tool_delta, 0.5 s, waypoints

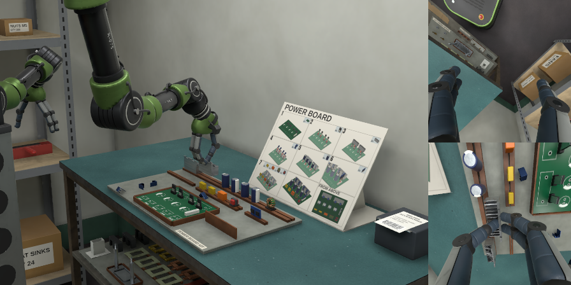R -28 550 1704, 0 100 0, -82 0 -58, 0, tips 0 -8 145, 12 9 146, -12 8 147. L -603 480 1854, 0 100 0, -94 0 35, 126, tips 0 75 145, 12 -74 147, -12 -74 147. Base. Camera 654, 0 28 96, 100 0 0

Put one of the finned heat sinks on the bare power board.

R614599505500500500500t500511495i500492497m500490496 L501500500 B500500500
